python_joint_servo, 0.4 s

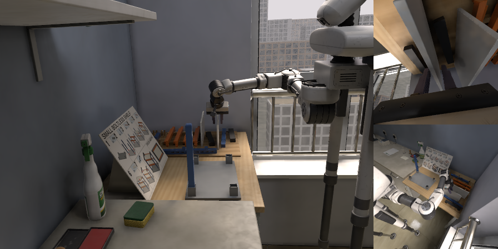R joints 90 100 -90 109 -109 96 -72, 630 -383 125, 0 -50 -87, 100 1 0, 28. Torso joints 674. Base. Camera 599 1184 579, 12 -95 -28, -99 -11 -5
arm.servo_j([1.566, 1.745, -1.579, 1.899, -1.903, 1.671, -1.260])
arm.gripper.move(0.028)
torso.move(0.674)
base.move(0.000, 0.000, 0.000)

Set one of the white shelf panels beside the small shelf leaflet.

arm.servo_j([1.567, 1.741, -1.586, 1.896, -1.910, 1.664, -1.262])
arm.gripper.move(0.000)
